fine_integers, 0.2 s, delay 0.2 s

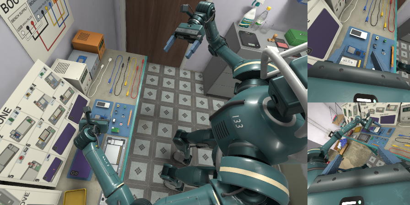R 396 -154 338, 17 86 -48, 82 -39 -41, 110. L 618 136 51, 29 -68 -67, -92 -38 -1, 78. Base. Camera 339 368 750, 10 -52 -85, -91 -39 14
39568,-15376,33817,-19573,-9259,-7709,11000,61806,13566,5079,20999,-14126,9407,7764,0,0,0

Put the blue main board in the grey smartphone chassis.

39569,-15372,33820,-19567,-9259,-7706,11000,62673,12571,4183,19285,-15804,9021,7764,3,1,0
